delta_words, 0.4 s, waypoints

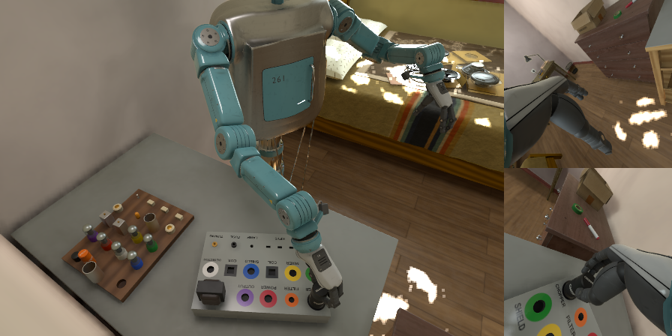R 147 692 295, 0 100 -1, 49 -1 -87, 32, tips 14 24 124, 24 69 124, 6 74 125. L 614 611 851, 0 100 0, -47 0 88, 96, tips 15 12 123, 21 -106 124, 4 -106 125. Base. Camera 816, -2 70 72, 100 3 0

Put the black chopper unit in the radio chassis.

R left 5 up 28 cw 1 open 11t500494500i499507501m500505499 L away 1 B500500500
